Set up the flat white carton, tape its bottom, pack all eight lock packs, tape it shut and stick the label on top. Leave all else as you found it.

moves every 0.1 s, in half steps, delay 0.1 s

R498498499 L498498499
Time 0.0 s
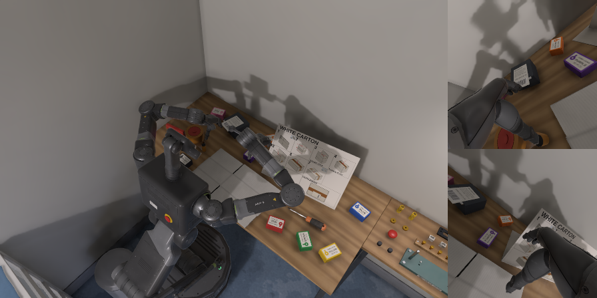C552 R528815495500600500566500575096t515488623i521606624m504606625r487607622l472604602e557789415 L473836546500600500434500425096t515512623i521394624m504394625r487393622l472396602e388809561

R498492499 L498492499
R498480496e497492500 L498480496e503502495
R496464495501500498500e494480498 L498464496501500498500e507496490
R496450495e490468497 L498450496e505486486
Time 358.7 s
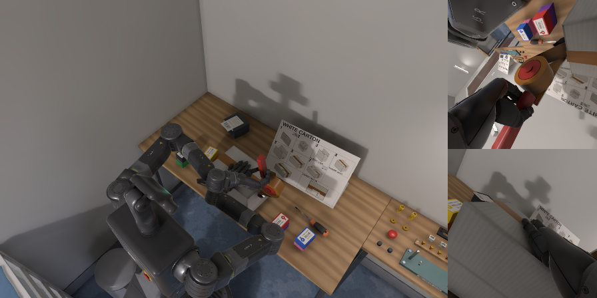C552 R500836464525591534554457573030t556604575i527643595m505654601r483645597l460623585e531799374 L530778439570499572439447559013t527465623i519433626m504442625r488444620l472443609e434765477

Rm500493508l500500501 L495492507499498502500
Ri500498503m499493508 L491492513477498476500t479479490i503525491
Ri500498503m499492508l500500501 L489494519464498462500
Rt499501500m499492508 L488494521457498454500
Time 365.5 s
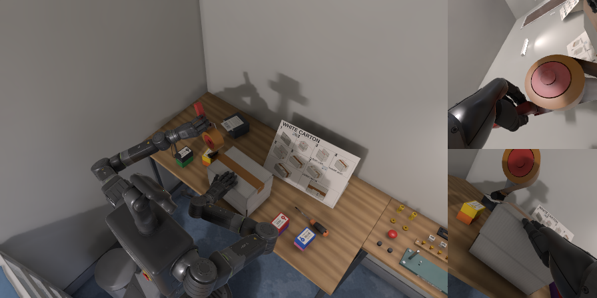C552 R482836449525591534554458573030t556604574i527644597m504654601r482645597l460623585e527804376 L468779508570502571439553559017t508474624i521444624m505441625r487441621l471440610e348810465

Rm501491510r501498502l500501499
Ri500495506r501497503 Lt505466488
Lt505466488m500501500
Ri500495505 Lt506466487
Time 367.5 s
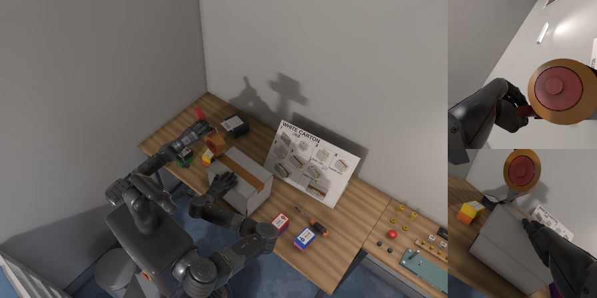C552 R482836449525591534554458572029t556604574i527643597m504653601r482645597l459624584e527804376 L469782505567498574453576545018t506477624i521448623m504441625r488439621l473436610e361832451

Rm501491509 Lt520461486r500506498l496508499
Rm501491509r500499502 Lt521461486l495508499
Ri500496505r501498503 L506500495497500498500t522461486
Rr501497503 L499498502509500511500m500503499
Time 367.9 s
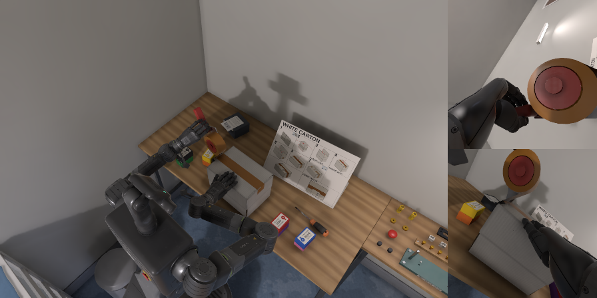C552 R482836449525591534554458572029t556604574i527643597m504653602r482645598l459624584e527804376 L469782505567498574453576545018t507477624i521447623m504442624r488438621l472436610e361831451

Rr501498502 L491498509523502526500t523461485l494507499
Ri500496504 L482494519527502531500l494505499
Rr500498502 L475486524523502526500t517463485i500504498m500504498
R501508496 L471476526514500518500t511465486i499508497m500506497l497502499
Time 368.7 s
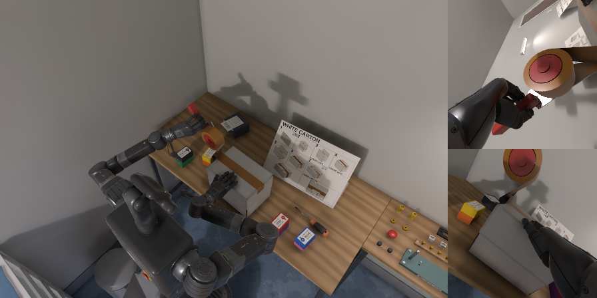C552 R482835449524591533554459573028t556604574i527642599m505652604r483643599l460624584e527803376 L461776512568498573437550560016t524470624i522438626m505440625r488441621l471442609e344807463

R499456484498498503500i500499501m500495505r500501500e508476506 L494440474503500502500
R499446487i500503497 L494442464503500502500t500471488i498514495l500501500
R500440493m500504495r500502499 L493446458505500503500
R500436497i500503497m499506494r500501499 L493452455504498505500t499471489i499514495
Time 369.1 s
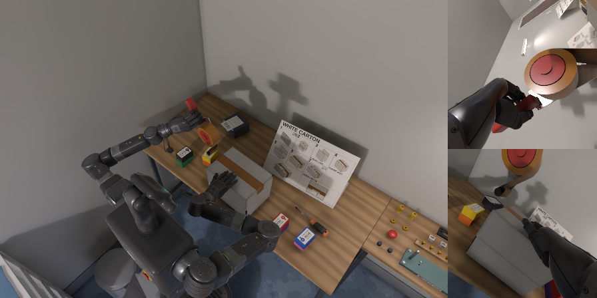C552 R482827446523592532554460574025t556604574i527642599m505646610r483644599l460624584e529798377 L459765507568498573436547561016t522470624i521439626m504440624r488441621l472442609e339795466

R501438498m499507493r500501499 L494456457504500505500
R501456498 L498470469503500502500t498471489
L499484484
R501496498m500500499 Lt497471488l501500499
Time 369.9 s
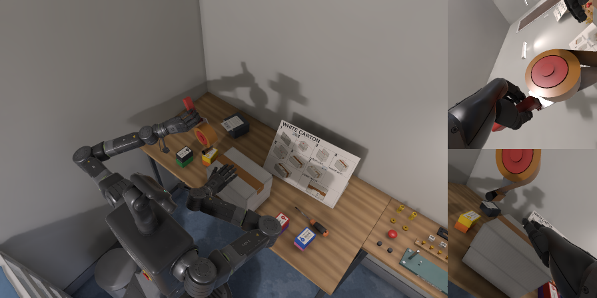C552 R482817446523592532554461575030t556604574i527644597m504653602r482645598l460624584e529795379 L458758500568498573435543562017t520471625i522440625m504440624r487440621l473441609e336787466

L501496496t497470488r501505498l501500500
hold
R503500500
Lt496470488
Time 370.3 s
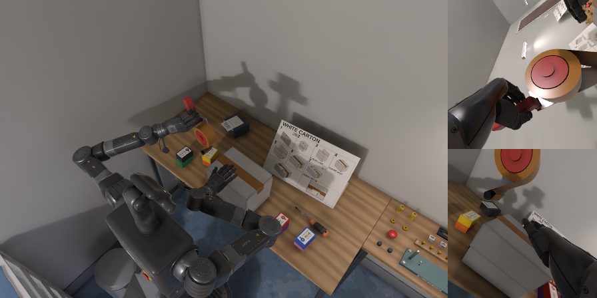C552 R482817446523592532554461575030t556604574i527644597m504653602r482645598l460624584e529795379 L458758500568497573435543562017t519471625i521440625m504440624r488440621l474440609e336787466

hold
R501498496
R507492497500498503500 L508498503500498497500
R516480499504494508500e521488481 L522502514497494493500
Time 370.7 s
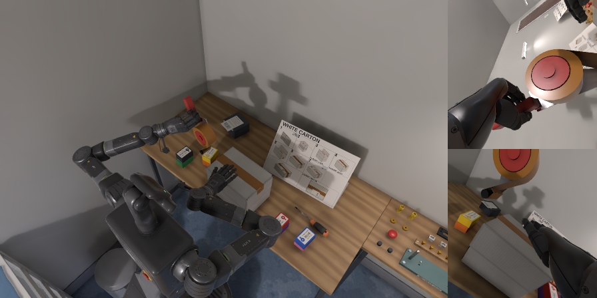C552 R482817446523592532554461575030t556604574i527644597m504653602r482645598l460624584e529795379 L458758500568497573435544562017t518472625i521441625m504440624r488439621l474440609e336787466

R524472500506492512500 L537504524497492488500t496469488i500511496l500501500e541536525
R530468499507492515500 L545506527496492485500e553546526
R530468499507492515500 L545504527498492486500e558554522
R529466501507492515500 L543504526498492486500e562560517
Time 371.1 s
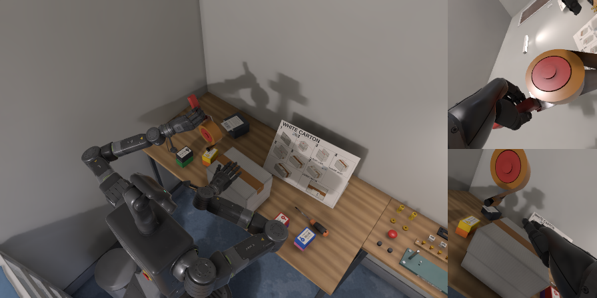C552 R486812447514592536553462576030t556604574i527644597m504653602r482645598l460624584e534793373 L464760505564494577435549558017t517472625i521441625m504440624r488439621l473439610e342792470

R540460499510488520500 L536506546492482484500e566558515
R563446498519482531500 L528512584480464480500e577556516
R585442495526478539500 L505520610467450484500
R594450489531478542500 L472528611457448491500t496468487i499509497l501503499
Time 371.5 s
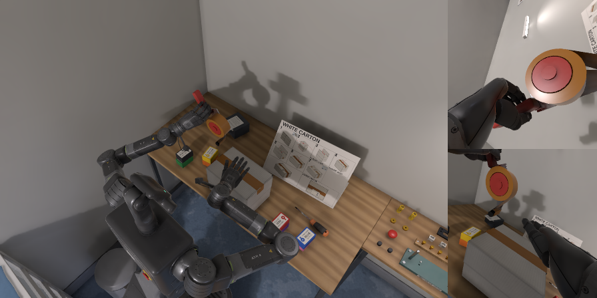C552 R495804448496590544552464577030t556604574i527644597m504653602r482645598l460624584e541792361 L470762518550495587433561542017t517473625i522441625m504440624r488439621l473439610e355803473

R592466485536480543500 L437536602450448501500
R583482481539484542500 L415544594445452505500
R575502478541488539500 L408554587441456507500
R570522474543492540500 L409566582438460507500
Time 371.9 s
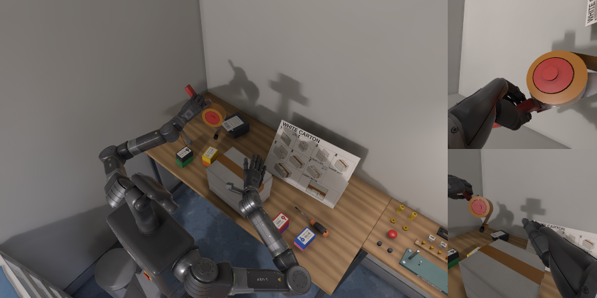C552 R511798446467572561552461576030t556604574i527644597m504653602r482645598l460624584e547795333 L458772539519525595425566498017t516473625i521442625m504440624r488439621l473439609e357800476

R559542473543494540500 L414576576437462509500m501507497l500502499
R544558470541498542500 L420584571435466508500
R525574469539504542500 L427592568435466505500l499502500
R509590467537508544500 L429602568433468504500l499501500
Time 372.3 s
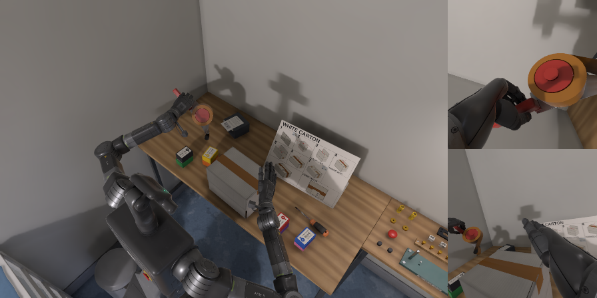C552 R521805442449542575561456566030t556604574i527644597m504653602r482645598l460624584e541805314 L441790553495563578428551454017t516473625i521441625m505440624r488439621l473438609e355793478

R488600469535512544500 L436610562433470501500l499502500
R472610470533514546500 L439618562434470499500r500505498l500503499
R458608473527516544500 L448620556438472497500i500511496
R452598478521514540500 L458620549446476496500t502470488
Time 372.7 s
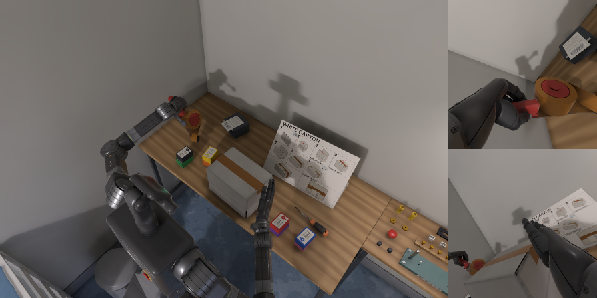C552 R517825436449505586580465549030t556604574i527644597m504653602r482645598l460624584e512834306 L426817566480591535442518421017t512471624i521439626m505440624r488440620l473439609e363795481

R456574483512510531500e390558500 L472616536456482493500i499513495l499501500
R468552490509508521500e424536502 L480610525469488492500
R483528493506504512500e456520503 L485604514480494493500
R492512497e483506503 L490596507490498493500
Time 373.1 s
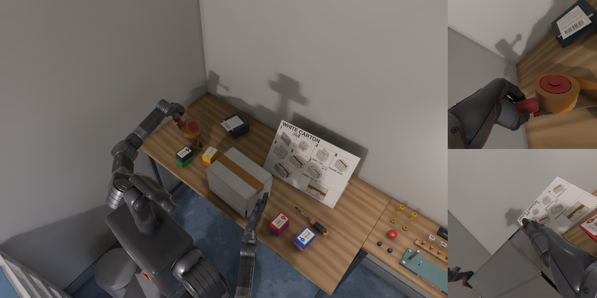C552 R511836434454492589587475542030t556604574i527644597m504653602r482645598l460624584e498842306 L422836571482598511449501414017t513471624i521439625m505439625r487438621l471437610e372798482

Re496502499 L492586504497498493500t503471489l502505499
L495572504500498493500
L493560503499500492500
L495550504497500488500
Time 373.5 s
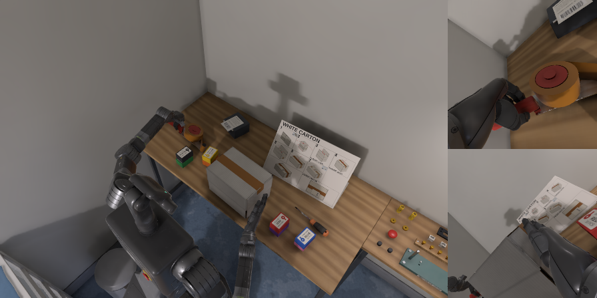C552 R511837434454491588587475542030t556604574i527644597m504653602r482645598l460624584e496843306 L421854572489599505450499413017t514471624i521439625m505439625r487438621l471437610e375803481

L492546504495500487500i500512496l503505499
L493544503494498484500
L493534503495498487500t501485495i500506498m500504498r501503499l501502500
L497520500t499500500i499500500m500500501r500499500l499498500
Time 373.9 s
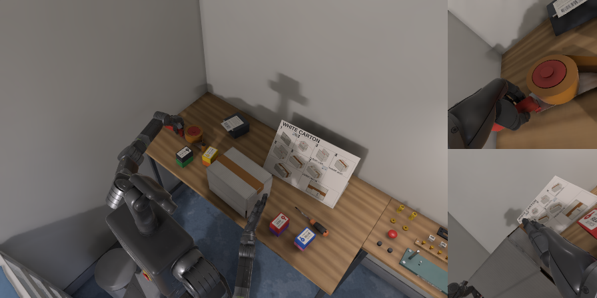C552 R511836434454491588587475543030t556604574i527644597m504653602r482645598l460624584e496843306 L419863572499600500450500413017t514471624i522440625m505439624r487439621l472439609e378805480

Lt500501500i499498500m500498501r500498500l499497500
Li499497500m500497500r499497500l499496500
Lt500500499i500497500m500497500r500497500l500496500
Lt500502499i500497500m500497500r500497500l500496500
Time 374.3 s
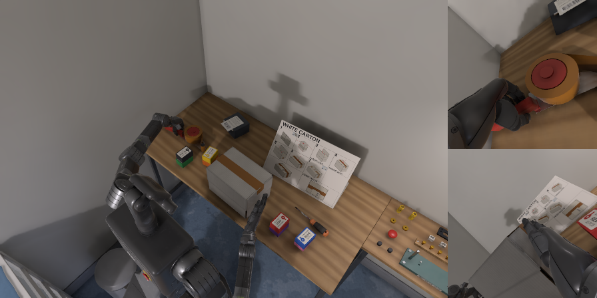C552 R511836434454491588587475543030t556604574i527644597m504653602r482645598l460624584e496843306 L419864572500600500450500413022t513474624i521437625m505437625r487436621l471435609e379806480

Lt501507499i500491500m500492500r500492501l500490500
Lt501511500i500488500m499488500r500489501l500488500
Lt501508501r500490500l501490500
Lt501503501
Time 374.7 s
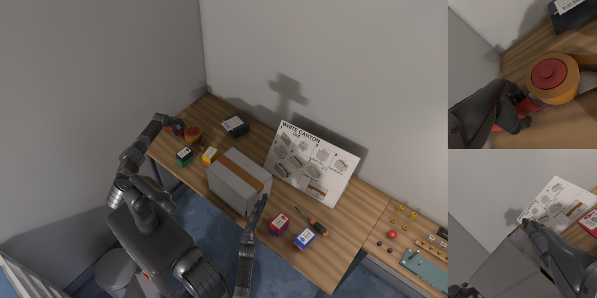C552 R511837434454491588587475543030t556604574i527644597m504653602r482645598l460624584e496843306 L419864572500600500450500413040t514482624i521427625m505427625r487427622l471424610e379806480

Ll502499500
hold
L498484499
L498464499
L500444500
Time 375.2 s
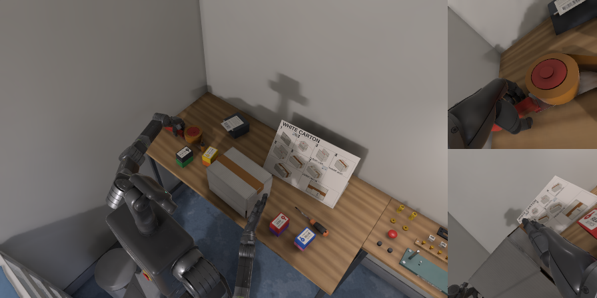C552 R511837434454491588587475543030t556604574i527644597m504653602r482645598l460624584e496843306 L419863572500600500450500413044t515483625i521424625m504424625r487423621l473421610e378806480

L502436497
L501430498e480474508
L501426498
L501420498
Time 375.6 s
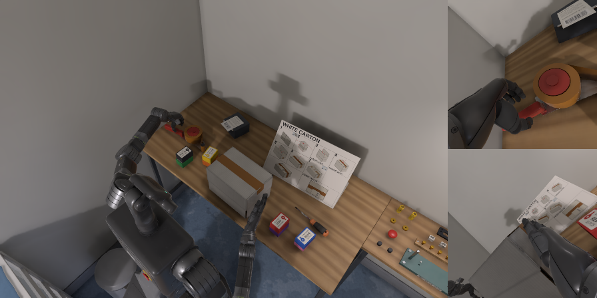C552 R511836434454491588587475543030t556604574i527644597m504653602r482645598l460624584e496843306 L419852572500600500450500413044t515483625i521424625m504424625r487423621l473421610e375802481

L502416497
L500430497
L501460498
hold
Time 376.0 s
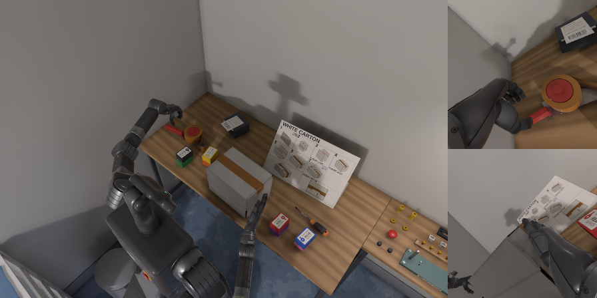C552 R511836434454491588587475543030t556604574i527644597m504653602r482645598l460624584e496843306 L419837572500600500450500413044t515483625i521424625m504424625r487423621l473421610e372797483

hold
hold
hold
Li500499500
Lt516494500i501489500m500495501r500499501
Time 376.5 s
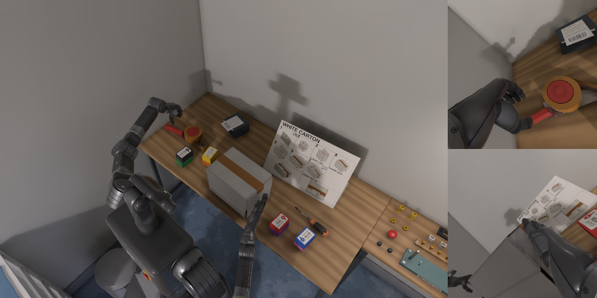C552 R511836434454491588587475543030t556604574i527644597m504653602r482645598l460624584e496843306 L419836572500600500450500413044t515483625i521424625m504424625r487423621l473421610e372797483

Lt541472493i502467496m500479503r500487502l498496499
Lt551451477i504446482m500455498r498463497l495486497
Lt535436461i504452477m500441485r496446485l491471488
Lt504439456m500453480r496451477l491467482
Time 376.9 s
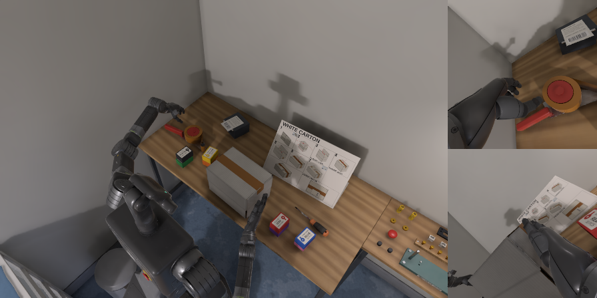C552 R511836434454491588587475543030t556604574i527644597m504653602r482645598l460624584e496843306 L419836572500600500450500413049t565448612i524379616m504389627r486396622l469412608e372797483

Lt486460470i502489491r498475485l493472481
Lt488484489i501492492m500490491r499490491l496485488
Lt490495499m500492492r499494494l498494493
L504496491498500496500l499498497
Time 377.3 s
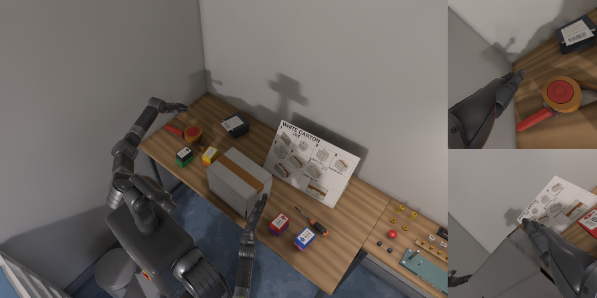C552 R511837434454491588587475543030t556604574i527644597m504653602r482645598l460624584e496843306 L419836573500600500450500413029t560399575i527358599m504352607r483359602l460378587e372797483

L522494452492502477500l500501500
L542492407486504458500r500499498l500501501
L551490377480506446500t500499499r500499498l500498497
L556486370478506442500r500500499e410524448
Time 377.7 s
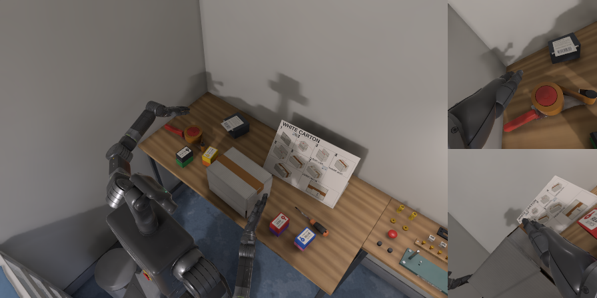C552 R511837434454491588587475543030t556604574i527644597m504653602r482645598l460624584e496843306 L426835558522597492449505414030t555397575i527356597m504347602r482355597l461381590e361801477

L558482371476504441500r500501501e421524446
L562482369474504440500
L562484369474506440500t501500500l499497496
L562488369477506439500
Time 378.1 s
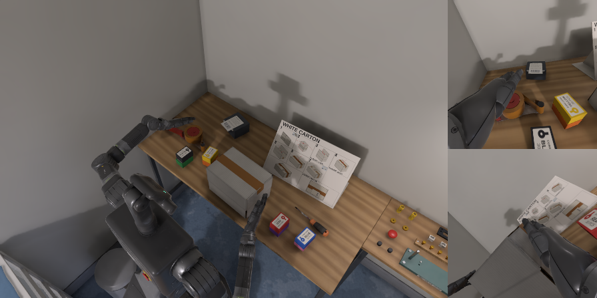C552 R510836434454491588587475543030t556604574i527644597m504653602r482645598l460624584e496843306 L439832533556580478449512415030t556396575i527356597m504347602r482355598l461380589e347807466

L562490372477506439500t499500500
L562494372476504441500t497499500
L563500371474506440500
L563508371476506441500t499499500
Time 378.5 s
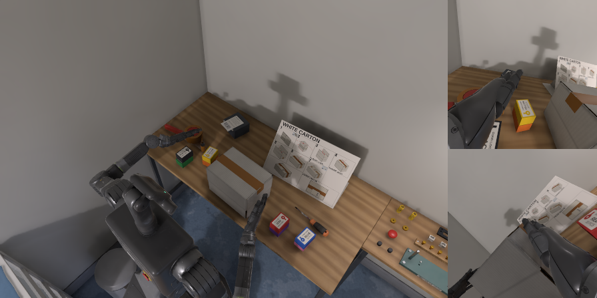C552 R510836434454491588587475543030t556604574i527644597m504653602r482645598l460624584e496843306 L451830508581548466453518414029t554396575i527356597m504347602r482356598l460379588e347824450

L564518373477506439500t501500500
L564526373478504442500
L566538373478504442500t501500500
L563542381480504446500t502501500e608564353
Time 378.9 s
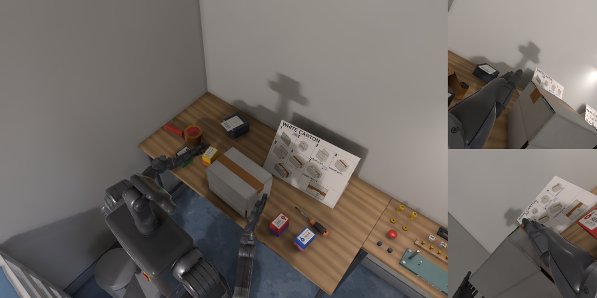C552 R510836434454491588587475543030t556604574i527644597m504653602r482645598l460624584e496843306 L464833483591508459458523412030t556396575i527356597m504347602r482356598l460379588e362844422

L543530423487504463500e572532406
L519512467494502484500
L504502498t499499500
hold
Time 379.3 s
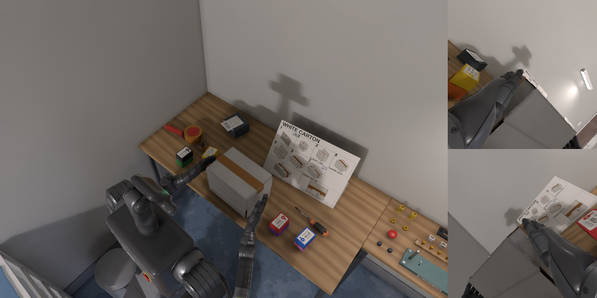C552 R511836433454491588587475542030t556604574i527644597m504653602r482645598l460624584e496843306 L469836473590491458461525411030t557397575i527356597m504347602r482356598l460379588e371848410

hold
R498494503495502504500 L504490498490500510500
R494490505491502509500 L509478494480500520500
R490486507489502512500 L510470493474500526500l500501501
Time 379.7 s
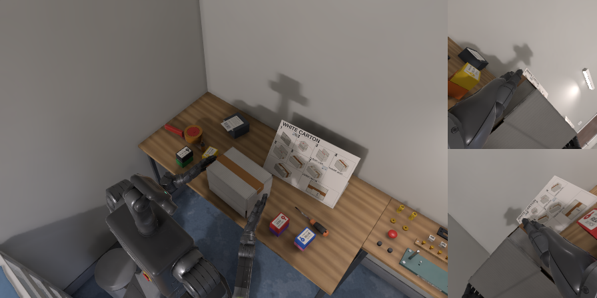C552 R510836434455492589588479542030t556604574i527644597m504653602r482645598l460624584e494843306 L470834473591494458460517410030t556396574i527356597m504347602r482356598l460379588e366847413

R490486507489502512500 L510470493474500526500l500498497
R490488507490502510500 L509474494478500524500
R493490507491502509500 L507478493482500519500
R497492505493502507500 L507480493482500514500
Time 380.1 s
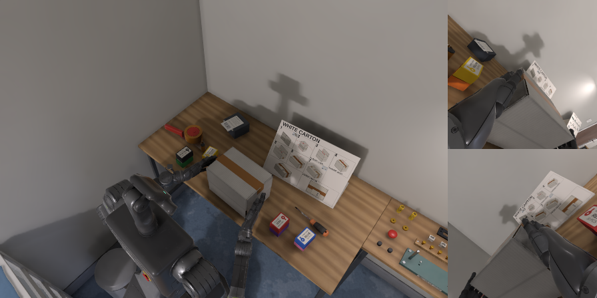C552 R508834435457495590590487543030t556604574i527644597m504653602r482645598l460624584e491844307 L471830472591502459459499409030t556396574i527356597m504347602r482356598l461380589e353838428

R498494503 L508484496487500511500e483472542
hold
hold
hold
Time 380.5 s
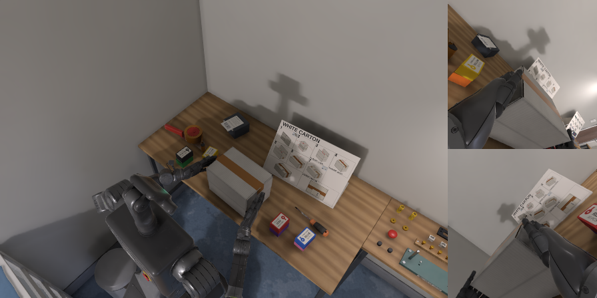C552 R507833436457496590590490542030t556604574i527644597m504653602r482645598l460624584e488845307 L472828471591504458459490409030t556396574i527356597m504347602r482356598l461379588e347831438

hold
hold
L502500501
R503502502 L502502504
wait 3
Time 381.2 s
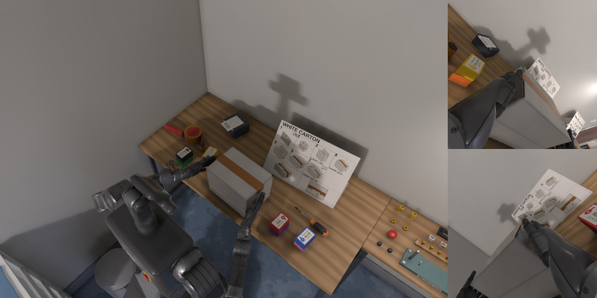C552 R507833436457496590590490542030t556604574i527644597m504653602r482645598l460624584e489845307 L472828471591504458459490409030t556396574i527356597m504347602r482356598l461379588e347831439

R492498511500502500500 L513498492500498500500
R483498520499506502500 L523498482500496500500
R477500528499508502500 L529498477500494500500
R480494528499508502500 L528494478499494502500
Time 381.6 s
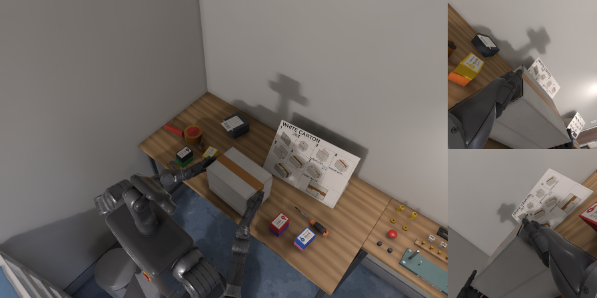C552 R506833438459496591591490541030t556604574i527644597m504653602r482645598l460624584e485847310 L474828470591504459460490409030t556396574i527356597m504347602r482356598l461379588e350835435

R490466525490504510500i500500499m500499501r500501499 L526466491490498510500
R499434522478500524500i500498502m500498502r500498502 L528434503476502523500m501501502
R510410524466496534500m501498503l501499501e512506573 L534410514464504533500i501502503m501502503l499499498
R519406531457496543500i500497503m501496506r500496504e573498594 L541410525455504542500m501503504r501502503l500502502
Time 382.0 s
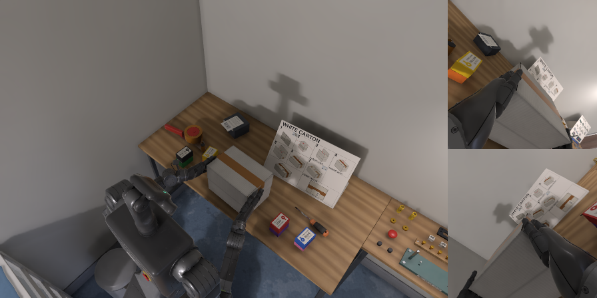C552 R505828442464500593593499536033t556604574i527646593m504657597r482648594l460625583e475850317 L478823469592508462464482408032t556396574i526355594m504344599r482354595l461378586e362843426

R529412538451496551500i500497504m501495507l500499501e642476611 L550418533448504549500m501504505r501503504l499500498
R535428544446496558500i500497504r500496505l500498501e687444619 L557434541443504552500i501502502m501504505
R541448549443494560500i500495506m500496505r500496504l500498502e691414622 L563456545439506557500m501504504r501502503l499499497
R548470554439494562500r500496505l500497503e663394619 L567478548438506559500l499500498
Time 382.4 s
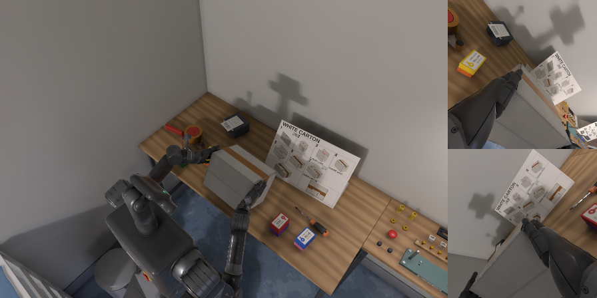C552 R511812449461519590585544527032t556604574i527646594m504657598r482648594l460624583e504842343 L486808477587525458480440423032t556396574i527355595m504344600r482353596l460377585e391834458

R548496557439494562500i500495506m500495506r500496505l500498502e622390605 L568504549436506558500i500504504m501505505r501504504l499500498e613396593
R548516557443494560500l500498503e593394586 L567526548439506555500r501505506l499500497e586392579
R545534554449494557500i500495506m500495506r500495506l500499502e567406568 L562546544442504550500i500505505r500505505l499499496e569398562
R540546551456496552500m501494506r500494507l501498502e551416556 L555558540450502543500i500504505e569410542
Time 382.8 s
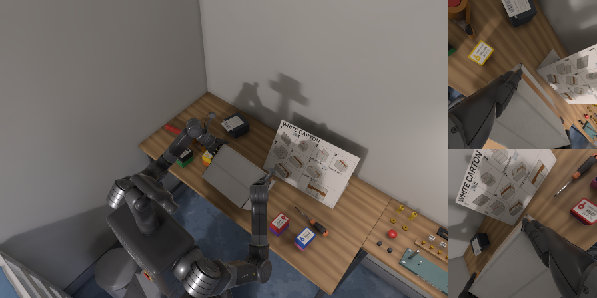C552 R522813458450536579561580502032t556604574i527645595m504656599r482647595l460623585e523822360 L498811488573538444510412453031t556396574i527355595m505345599r483353596l460377584e409813474

R533550540464498543500i499494506m501494507l501498502e531434547 L547560531458502534500m501505506l500501501e569432517
R523548534474498533500i499494506m500493507r500494506e516450539 L538558522467502526500l501502503
R513540524485498524500m500493507l500498502e505470528 L527548510477500515500i500505506m501506507r500505505l501502504
R504528515494498515500i499495506r500495505l500501500 L519534501485500507500i499506506m500507507r500505505
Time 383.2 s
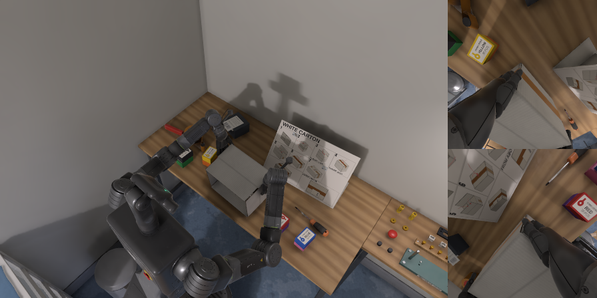C552 R528823464441541569541589482030t556604574i527643597m504654601r482645597l460622586e528813366 L504822495564540435531408474031t556396574i527355595m505345600r483354596l460377584e419804477

R505516496504498508500r500495505l500501499 L499518502493500495500i499506506m500507508r500505506l500501502
R515504476517498504500m501494507r500495506l500501499 L477504511499500484500i499505506r500505506
R518502461528498495500i500497504m501494507r500497504l500501498 L459500513510500468500i499505506m500506507r500505505l500499499
R510504455539496484500i500497503m501496504l499502497 L453504503524500456500i500502503r500502502
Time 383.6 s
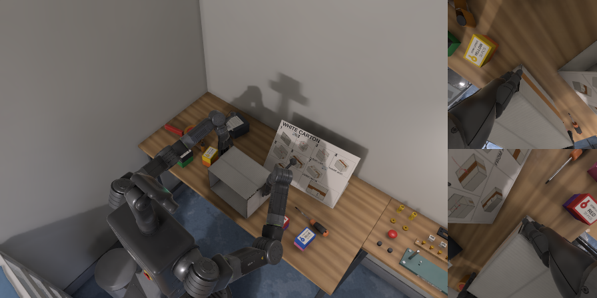C552 R532827463438538569537591483026t556604574i526639602m504649606r482640602l461621588e529814362 L503827498564538433530407477026t556396574i527360600m504350606r483359601l460378586e417805477

R497506456544496470500i500503496m500503497r500503496l499502497 L451508489540502448500i500497497m500498498r499497497
R485508460550496462500i500503497m500506494r500504495 L454508475549502442500i500496495m500495495r500495495
R478510462553498457500i500505495m499506494 L454508467555502436500m500495495
R476514465554498455500r500502498 L457508464555502434500i500498498m500497497
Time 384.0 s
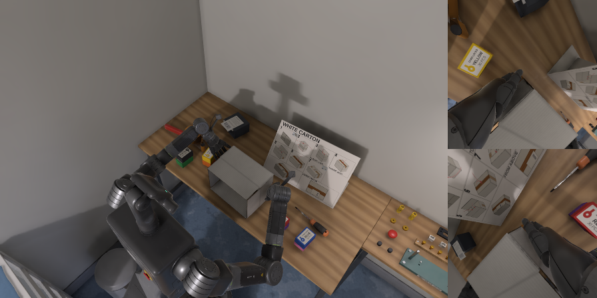C552 R532828457442530576552585507027t556604574i526641600m505651605r482643599l460621588e527824348 L496828497573532440502410456028t556396574i527358599m505349605r482357599l460377585e399818473

R476514465554498452500i501502497 L458512465557502435500
R474518467554498452500i501502497 L461516465555502436500m500499499
R472526467554500452500 L464524462556500439500m500499498
R466532468553502450500i500501498 L467530460556498439500i500500499e441556384
